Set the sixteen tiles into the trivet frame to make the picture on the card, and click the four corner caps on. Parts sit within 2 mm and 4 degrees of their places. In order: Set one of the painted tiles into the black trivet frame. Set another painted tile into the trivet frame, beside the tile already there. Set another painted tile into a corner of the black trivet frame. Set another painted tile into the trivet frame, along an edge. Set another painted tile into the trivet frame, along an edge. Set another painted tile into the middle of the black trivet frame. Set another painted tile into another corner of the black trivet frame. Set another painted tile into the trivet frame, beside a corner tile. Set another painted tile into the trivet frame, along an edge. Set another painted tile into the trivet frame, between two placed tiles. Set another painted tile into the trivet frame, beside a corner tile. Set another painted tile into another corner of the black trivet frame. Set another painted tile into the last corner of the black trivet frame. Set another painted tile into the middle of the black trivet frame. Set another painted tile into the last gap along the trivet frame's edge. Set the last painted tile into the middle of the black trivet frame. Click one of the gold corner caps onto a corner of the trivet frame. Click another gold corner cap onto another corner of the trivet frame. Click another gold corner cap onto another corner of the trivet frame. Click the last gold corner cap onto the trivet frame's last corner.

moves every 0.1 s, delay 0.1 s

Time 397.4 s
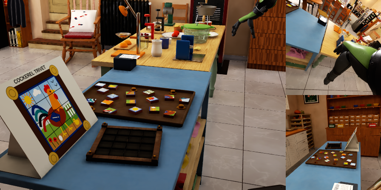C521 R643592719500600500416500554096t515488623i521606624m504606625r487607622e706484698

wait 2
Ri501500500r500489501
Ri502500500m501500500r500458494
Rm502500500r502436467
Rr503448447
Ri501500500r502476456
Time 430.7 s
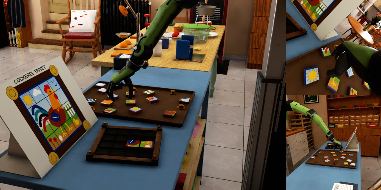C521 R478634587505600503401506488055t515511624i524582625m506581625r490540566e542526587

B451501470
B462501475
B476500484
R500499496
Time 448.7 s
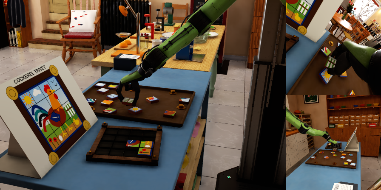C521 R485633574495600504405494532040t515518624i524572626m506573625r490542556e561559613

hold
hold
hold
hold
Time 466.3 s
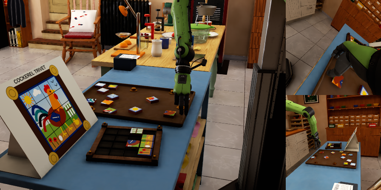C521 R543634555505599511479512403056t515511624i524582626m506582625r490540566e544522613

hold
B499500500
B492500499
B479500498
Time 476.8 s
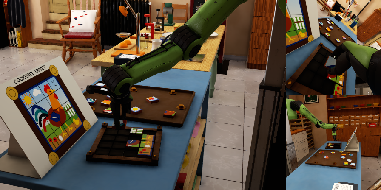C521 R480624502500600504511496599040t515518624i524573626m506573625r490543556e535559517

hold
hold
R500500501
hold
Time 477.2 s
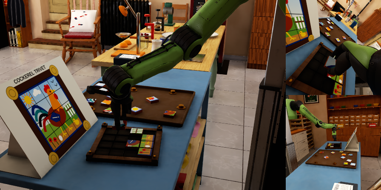C521 R480624501500600504511496599040t515518624i524573626m506573625r490543556e535559517

hold
hold
R500505500e500506500
R500514500e500514500
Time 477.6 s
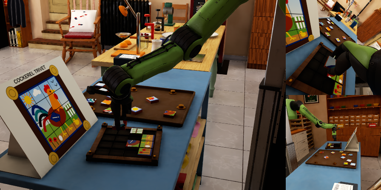C521 R480624501500600504511496599040t515518624i524573626m506573625r490543556e535559517

R500520500e500520500
R500519499e500520500
R500513499e500515500
R500505500
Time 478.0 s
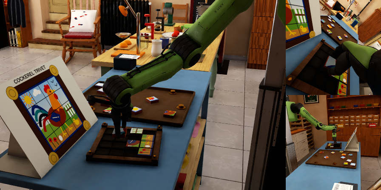C521 R480632501500600504511496599040t515518624i524573626m506573625r490543556e535566517

hold
hold
hold
Rt502512498
R500502500
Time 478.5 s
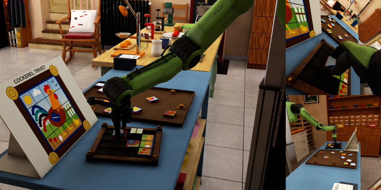C521 R480633501500600504511496599040t515518624i524573626m506573625r490543556e535568517

R500506500499501501500
R500509499499502502500
R500512500499502501500
R499514500498501501500
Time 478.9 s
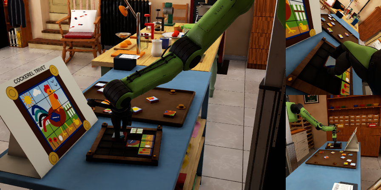C521 R480635501498600503512497599040t516518624i524573626m506573625r490543556e535568516

R499514500498500500500
R500512500
R500508500499500500500
R500505499
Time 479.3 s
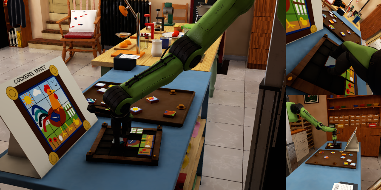C521 R480641501498600500513500599040t516518624i524573626m506573625r490543556e535567513

hold
hold
R500501500500500500500
hold
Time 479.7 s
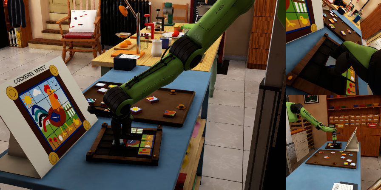C521 R480642501498600500513500599040t515518624i524573626m506573625r490543556e535567513

R500500500
R500500500t500508499i499495499m500496499
Rt500502500i500499500m500499500
R500501500t500499500i500501500m500501500
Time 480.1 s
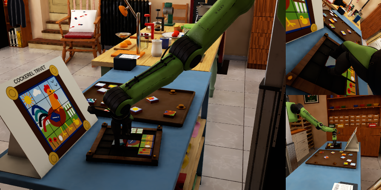C521 R480642501498600500513500599040t515518624i524573626m506573625r490543556e535567513

Rt500498500i500503500m500503500
Rt500497500i500504500m500504500
R500499500t500495500i500507500m500506500r500500501
R500493500501500500500t500495500i500507500m500506500r500498505
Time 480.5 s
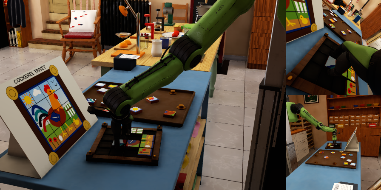C521 R480642501498600500513501599046t515515624i524576626m506577625r490543556e535566513

R500478500503499500500t500497500r500499505
R497467501503499500500r500499505
R488466506503500500500r500499505
R478468513503502499500
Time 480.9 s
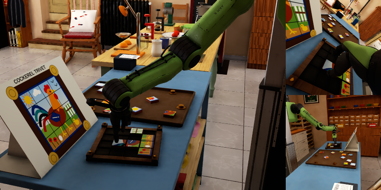C521 R479633501498600503512497599056t515511624i524582626m506582625r490542562e535567516

R469463519502503498500r500499503
R465456524502503497500t500501500
R464452528501503498500i500499500r500500501
R466452530500503498500r500500501
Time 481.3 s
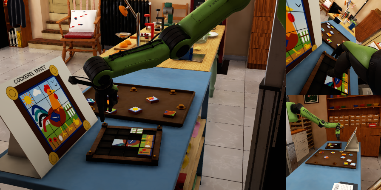C521 R466616510501600506516494599056t515511624i524582626m506582625r490540565e526558517

R468453532499502499500
R470453533498502500500
R472453535497502500500
R475454535496502500500
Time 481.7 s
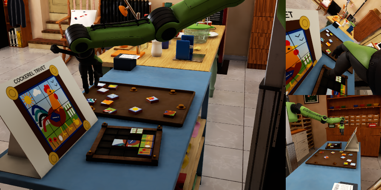C521 R452596523503600503519497598055t515512624i524582626m506582625r490540566e516545522

R482461531496502500500
R488472523
R495486511499500500500
hold
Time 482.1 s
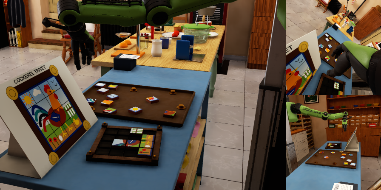C521 R445581535503600498522501598055t515512624i524582626m506582625r490540566e511533528

R500500500
R500500500
B500500498
B500500489
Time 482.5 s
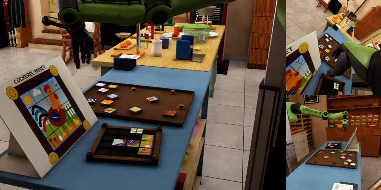C521 R445581535503600498521501598055t515512624i524582626m506582625r490540566e511532528

B500500474
R500500502500501500500 B501500457
B501500444
R499500503 B501500434
